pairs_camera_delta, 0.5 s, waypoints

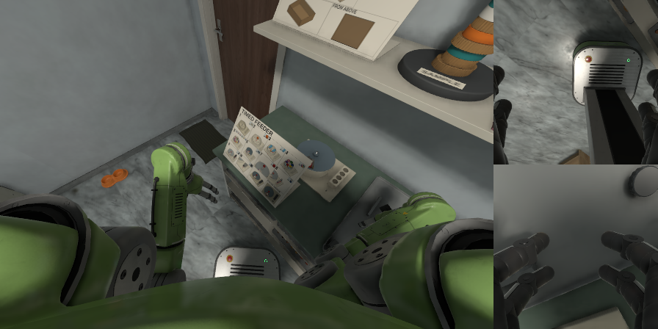R 516 258 681, -1 53 85, -97 22 -15, 47, tips 19 -31 147, 18 31 147, -18 31 146, -18 -30 146. L -195 121 641, 0 53 85, 100 5 -3, 126, tips 18 74 147, 18 -74 147, -18 -74 147, -18 74 147. Base. Camera 788, 0 -53 -85

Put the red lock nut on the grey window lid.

R: position x=+38 y=+84 z=-37 rotation rx=-0.1 ry=-18.4 rz=-30.7 grip=+1 thumb thumb_x=+0 thumb_y=+0 thumb_z=+0 index index_x=+0 index_y=+0 index_z=+0 middle middle_x=+0 middle_y=+0 middle_z=+0 ring ring_x=+0 ring_y=+0 ring_z=+0 | L: position x=+0 y=+0 z=+0 | base forward=+0 left=+0 turn_left=+0.0
